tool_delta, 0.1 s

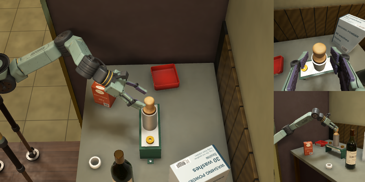R -32 1153 826, 78 61 -16, -21 0 -98, 60. Base. Camera 1442, -3 80 60, 100 4 0

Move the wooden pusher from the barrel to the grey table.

R500500523500500500498
